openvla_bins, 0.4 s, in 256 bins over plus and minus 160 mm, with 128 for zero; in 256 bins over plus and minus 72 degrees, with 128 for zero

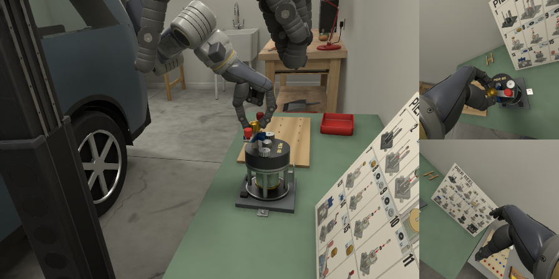R 5 -70 249, 8 90 42, 99 -4 -11, 96, tips 15 -12 123, 21 106 124, 4 106 125, -13 107 122, -28 104 102. L 98 -39 670, 7 91 42, -99 12 -8, 21, tips 15 -27 124, 24 -63 125, 6 -63 126, -10 -42 56, -22 -42 50. Base. Camera 1288, -8 -91 -42

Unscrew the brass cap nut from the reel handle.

127 127 129 128 128 128 255 128 128 128 128 128 128 128 128 128 128 128 128 128 128 128 127 127 127 134 196 159 71 128 130 128 129 125 128 128 126 128 128 128 128 128 128 128 128 128 128
